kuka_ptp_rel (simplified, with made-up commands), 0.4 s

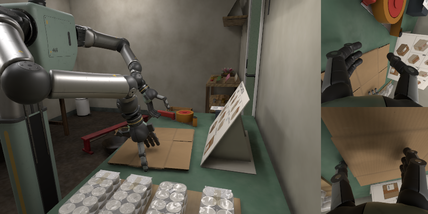R joints 55 42 -77 101 -62 -33 47, 525 -144 29, 27 17 -95, 3 98 18, 126, tips 0 -78 144, 23 74 147, 0 74 147, -23 74 147. L joints 77 64 -113 121 -21 -46 -72, 536 254 93, 63 -8 -77, 75 -17 64, 60, tips 0 40 145, 23 -38 147, 0 -38 147, -23 -38 147. Torso joints 783. Base. Camera 671 -892 427, -12 96 -26, 99 12 -3

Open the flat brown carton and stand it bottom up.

R: PTP_REL {A1 0.80, A2 0.65, A3 0.39, A4 1.48, A5 -1.37, A6 0.09, A7 0.34}
R: SET_thumb({thumb_x 0.0, thumb_y 3.6, thumb_z -0.3})
R: SET_index({index_x 0.0, index_y -3.0, index_z 0.0})
R: SET_middle({middle_x 0.0, middle_y -3.0, middle_z 0.0})
R: SET_ring({ring_x 0.0, ring_y -3.0, ring_z 0.0})
L: PTP_REL {A1 -0.01, A2 0.04, A3 -0.02, A4 0.01, A5 0.07, A6 0.02, A7 -0.06}
L: GRIP(59.6)
